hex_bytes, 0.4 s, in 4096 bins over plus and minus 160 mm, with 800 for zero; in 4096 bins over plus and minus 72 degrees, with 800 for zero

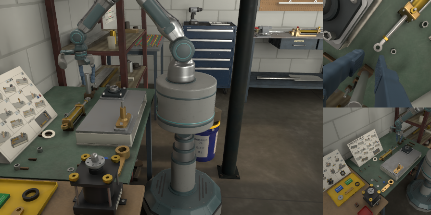R -420 484 1412, 3 100 1, -94 3 -34, 28. Base. Camera 1441, 0 41 91, 100 0 0

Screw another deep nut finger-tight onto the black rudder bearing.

843ABCA8F7F67F0375B0A800800800
